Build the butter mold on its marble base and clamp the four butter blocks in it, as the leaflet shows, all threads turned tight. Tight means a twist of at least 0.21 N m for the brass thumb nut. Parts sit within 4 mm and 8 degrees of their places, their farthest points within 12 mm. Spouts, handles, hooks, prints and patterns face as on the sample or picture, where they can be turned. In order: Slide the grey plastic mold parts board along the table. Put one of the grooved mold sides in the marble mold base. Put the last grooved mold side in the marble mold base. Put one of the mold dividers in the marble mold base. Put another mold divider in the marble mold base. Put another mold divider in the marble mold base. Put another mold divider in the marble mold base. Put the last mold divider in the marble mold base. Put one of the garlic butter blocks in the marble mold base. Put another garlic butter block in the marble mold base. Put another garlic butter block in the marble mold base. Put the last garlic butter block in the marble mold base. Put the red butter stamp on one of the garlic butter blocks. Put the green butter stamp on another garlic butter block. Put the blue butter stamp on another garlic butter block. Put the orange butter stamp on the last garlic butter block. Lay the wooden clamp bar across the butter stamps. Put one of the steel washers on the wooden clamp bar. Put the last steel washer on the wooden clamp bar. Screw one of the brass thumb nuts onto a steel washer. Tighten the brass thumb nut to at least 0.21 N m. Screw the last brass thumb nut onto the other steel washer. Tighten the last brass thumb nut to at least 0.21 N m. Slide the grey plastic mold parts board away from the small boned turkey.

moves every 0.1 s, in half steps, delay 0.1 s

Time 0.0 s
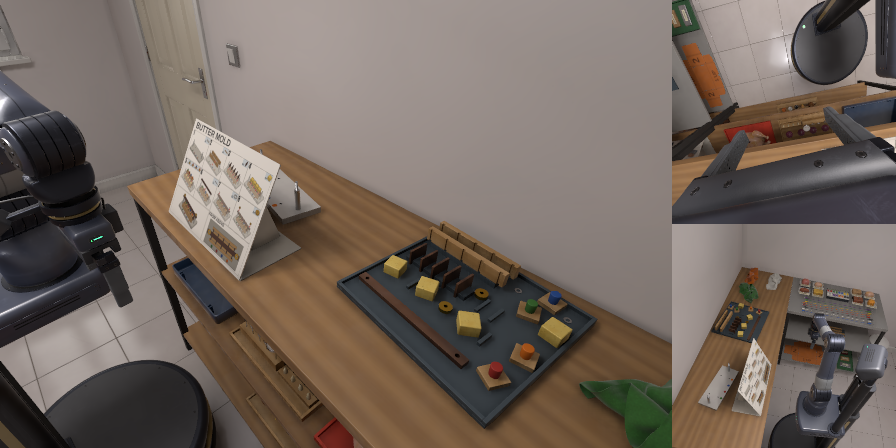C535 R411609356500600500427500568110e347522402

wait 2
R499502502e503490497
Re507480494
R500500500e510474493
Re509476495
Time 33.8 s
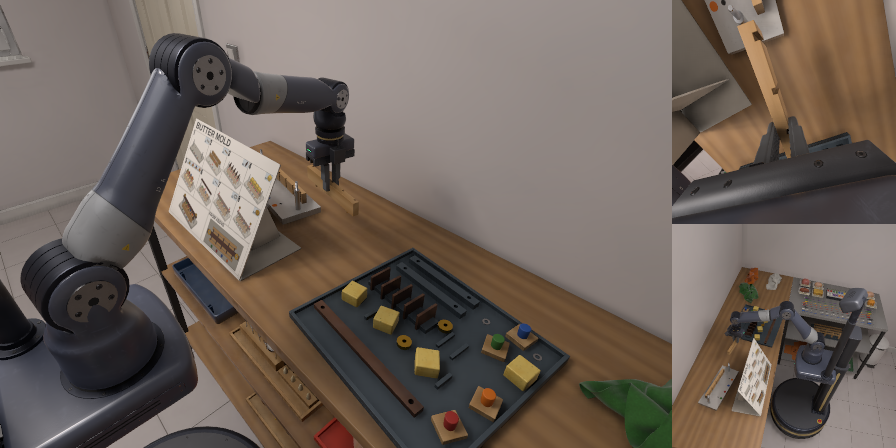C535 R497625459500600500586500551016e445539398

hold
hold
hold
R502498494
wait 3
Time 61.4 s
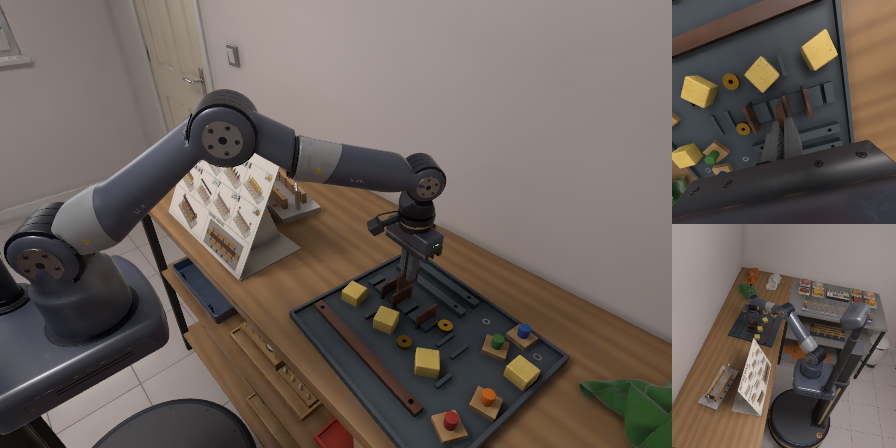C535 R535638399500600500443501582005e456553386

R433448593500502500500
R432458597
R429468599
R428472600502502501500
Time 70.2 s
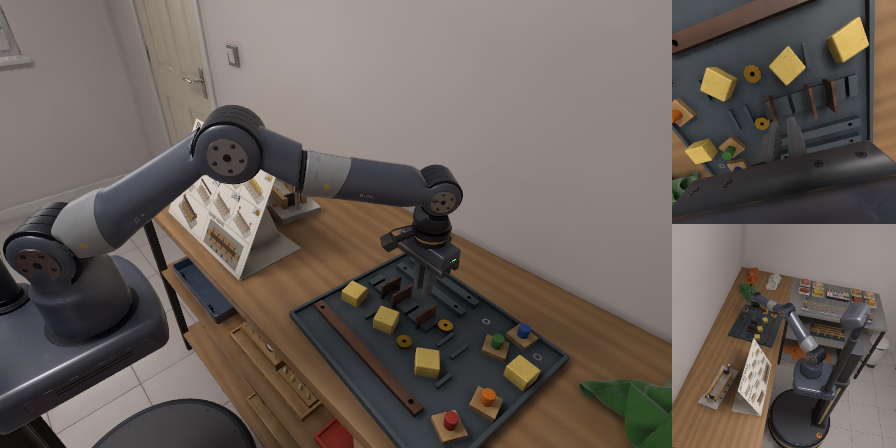C535 R545644384503600502442500582012e462561379

R508528490
R501510498
hold
hold
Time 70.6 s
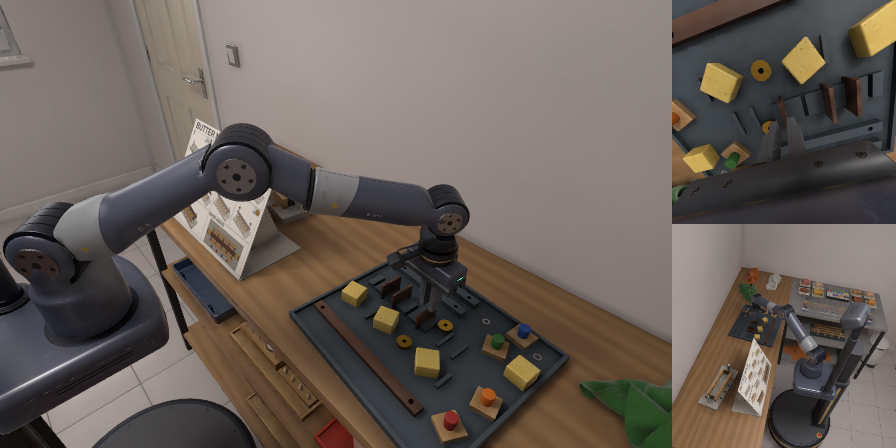C535 R548650381503600502442500582012e465568377

hold
hold
R497498501
R495498503
R495498503
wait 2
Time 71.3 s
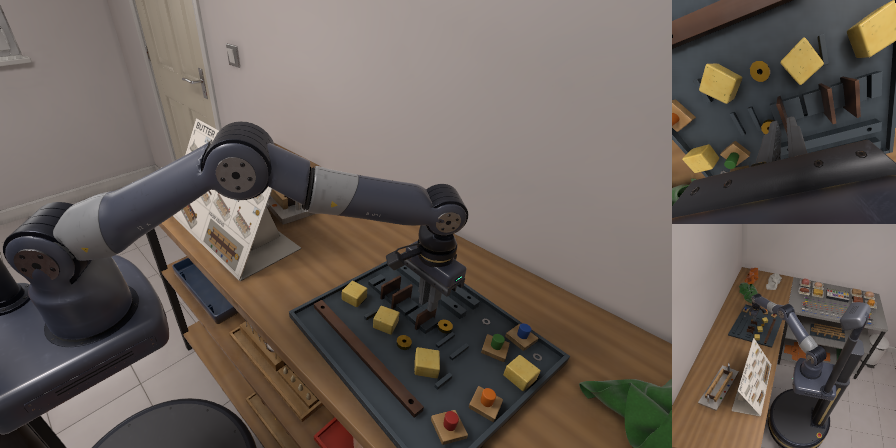C535 R547649382503600502442500582012e464567377

R498508499500498500504
R499518502
R499524502
R500524500
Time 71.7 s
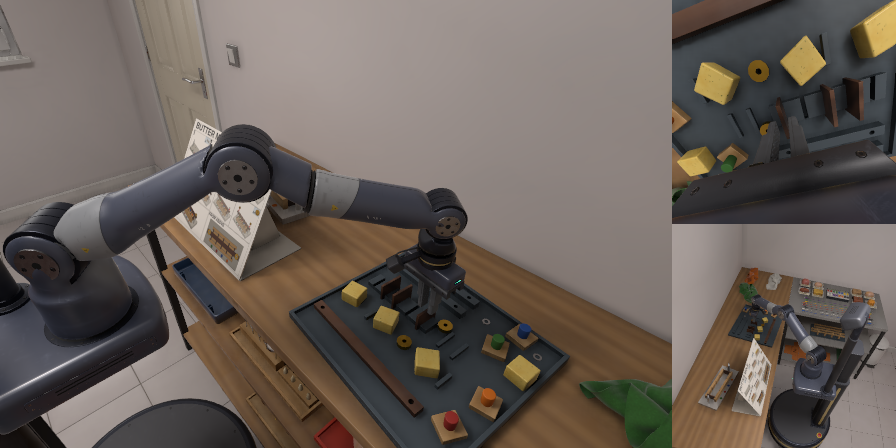C535 R547652382503600502441500581016e465568377

R498520499
R498514499
hold
R498500499
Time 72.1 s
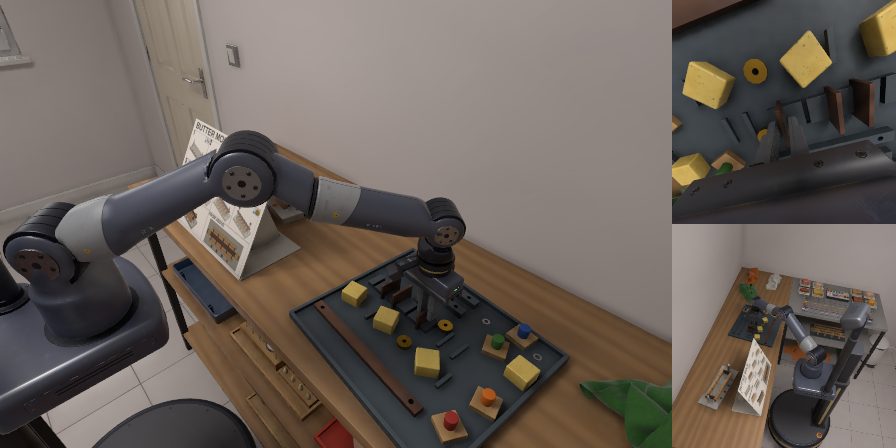C535 R548657382503600502441500581016e466571378

hold
hold
R498498499500500500484
hold
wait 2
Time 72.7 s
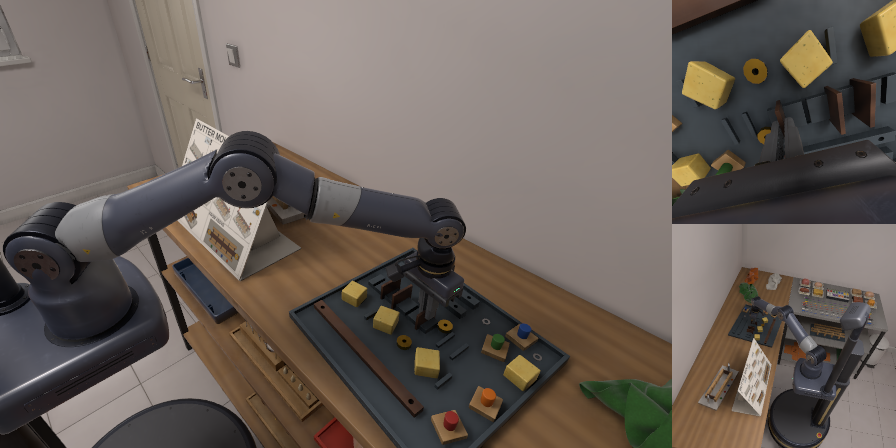C535 R548657382503600502441500581005e466571378

R497490501
R497480501
R497464503
R494448506
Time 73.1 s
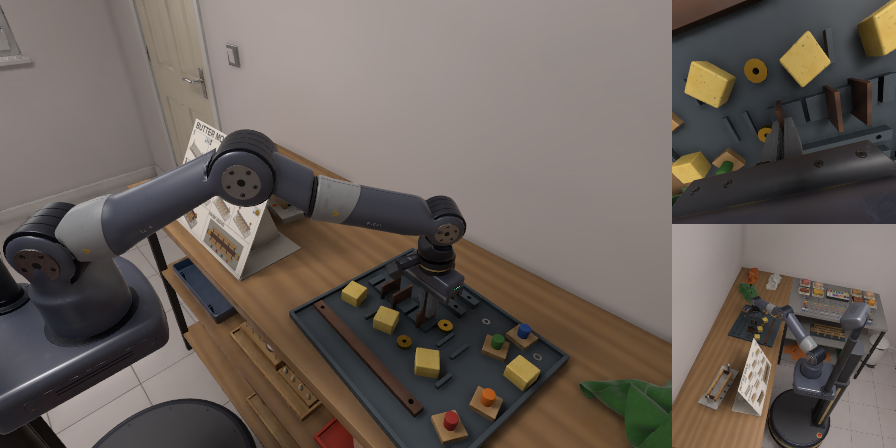C535 R548655382503600502441500581005e466570378

R484430522
R468418544
R454418569500502500500
R442430586
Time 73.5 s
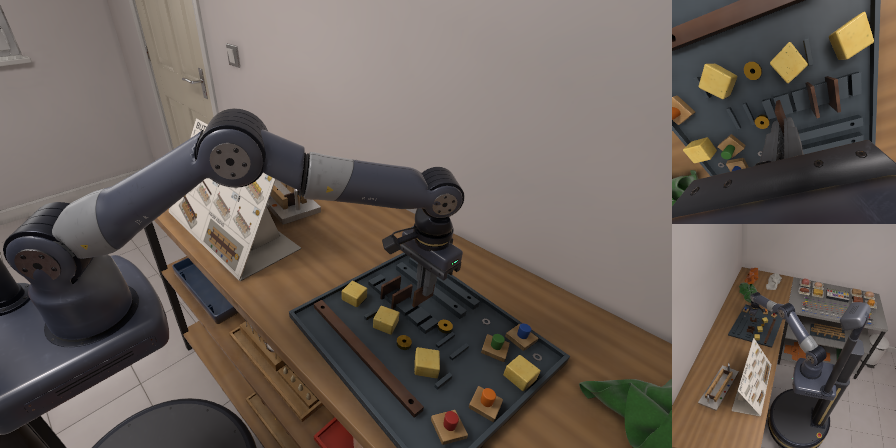C535 R544641387503600502441500581005e461561380

R437448595499502502500
R432458602
R432468604500502500500
R430474603
